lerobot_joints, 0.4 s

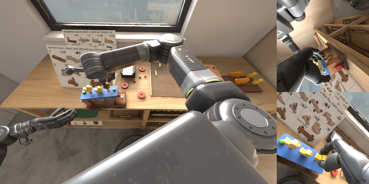R joints 87 20 -88 110 57 -102 110, 433 -24 183, -10 7 -99, 91 -39 -12, 13, tips 15 32 124, 24 59 126, 7 60 125, -10 43 56, -22 41 51. L joints 9 55 -17 99 126 -66 -167, 415 222 113, 70 -65 -31, 70 71 10, 59, tips 15 -10 124, 22 -84 125, 4 -84 125, -12 -85 122, -27 -86 109. Torso joints 325. Base. Head -27 55. Camera 65 -31 604, 49 -26 -83, -46 -89 1
{"right_j1.pos": 86.5, "right_j2.pos": 19.8, "right_j3.pos": -87.9, "right_j4.pos": 109.9, "right_j5.pos": 57.2, "right_j6.pos": -101.7, "right_j7.pos": 110.0, "right_grip.pos": 13, "right_thumb_x.pos": 15.1, "right_thumb_y.pos": 31.8, "right_thumb_z.pos": 124.4, "right_index_x.pos": 24.0, "right_index_y.pos": 58.9, "right_index_z.pos": 126.0, "right_middle_x.pos": 6.7, "right_middle_y.pos": 60.3, "right_middle_z.pos": 125.4, "right_ring_x.pos": -9.9, "right_ring_y.pos": 43.2, "right_ring_z.pos": 55.7, "right_little_x.pos": -21.6, "right_little_y.pos": 41.4, "right_little_z.pos": 51.2, "left_j1.pos": 8.8, "left_j2.pos": 55.2, "left_j3.pos": -17.0, "left_j4.pos": 98.8, "left_j5.pos": 125.9, "left_j6.pos": -65.7, "left_j7.pos": -166.9, "left_grip.pos": 62, "left_thumb_x.pos": 14.6, "left_thumb_y.pos": -9.7, "left_thumb_z.pos": 124.1, "left_index_x.pos": 21.5, "left_index_y.pos": -84.1, "left_index_z.pos": 125.0, "left_middle_x.pos": 4.3, "left_middle_y.pos": -83.9, "left_middle_z.pos": 124.9, "left_ring_x.pos": -12.4, "left_ring_y.pos": -85.0, "left_ring_z.pos": 121.5, "left_little_x.pos": -27.2, "left_little_y.pos": -86.4, "left_little_z.pos": 109.1, "t1.pos": 324.7, "forward.pos": 0.0, "left.pos": 0.0, "turn_left.pos": 0.0, "pan.pos": -27.2, "tilt.pos": 55.5}

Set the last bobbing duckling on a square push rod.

{"right_j1.pos": 86.0, "right_j2.pos": 19.7, "right_j3.pos": -88.2, "right_j4.pos": 109.7, "right_j5.pos": 56.6, "right_j6.pos": -101.4, "right_j7.pos": 110.0, "right_grip.pos": 1, "right_thumb_x.pos": 16.8, "right_thumb_y.pos": 46.8, "right_thumb_z.pos": 120.2, "right_index_x.pos": 22.2, "right_index_y.pos": 50.5, "right_index_z.pos": 122.8, "right_middle_x.pos": 6.2, "right_middle_y.pos": 53.2, "right_middle_z.pos": 122.5, "right_ring_x.pos": -10.0, "right_ring_y.pos": 43.5, "right_ring_z.pos": 55.6, "right_little_x.pos": -21.2, "right_little_y.pos": 41.3, "right_little_z.pos": 51.2, "left_j1.pos": 8.8, "left_j2.pos": 55.2, "left_j3.pos": -17.0, "left_j4.pos": 98.8, "left_j5.pos": 125.9, "left_j6.pos": -65.7, "left_j7.pos": -166.9, "left_grip.pos": 62, "left_thumb_x.pos": 14.9, "left_thumb_y.pos": -10.3, "left_thumb_z.pos": 124.7, "left_index_x.pos": 21.4, "left_index_y.pos": -83.6, "left_index_z.pos": 125.4, "left_middle_x.pos": 4.3, "left_middle_y.pos": -83.8, "left_middle_z.pos": 125.0, "left_ring_x.pos": -12.4, "left_ring_y.pos": -84.8, "left_ring_z.pos": 121.5, "left_little_x.pos": -27.1, "left_little_y.pos": -86.4, "left_little_z.pos": 109.1, "t1.pos": 324.7, "forward.pos": 0.0, "left.pos": 0.0, "turn_left.pos": 0.0, "pan.pos": -27.3, "tilt.pos": 55.4}
